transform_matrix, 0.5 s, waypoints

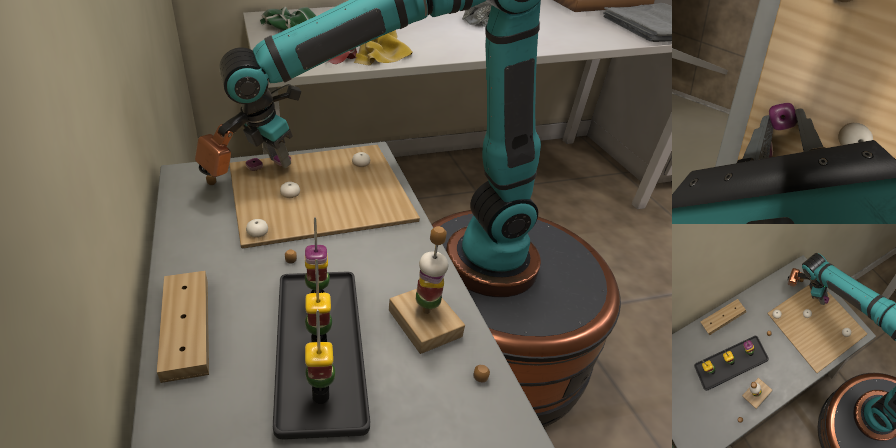R 621 150 41, -20 -23 -95, -75 66 0, 33. Camera 397 1142 660, 8 -78 -63, -100 -9 0
matrix: -0.629 -0.751 -0.203 0.621 -0.714 0.661 -0.232 0.150 0.308 -0.001 -0.951 0.041; gripper: 0.033

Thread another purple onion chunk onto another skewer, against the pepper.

matrix: -0.704 -0.670 -0.235 0.595 -0.638 0.742 -0.204 0.259 0.311 0.006 -0.950 0.110; gripper: 0.028
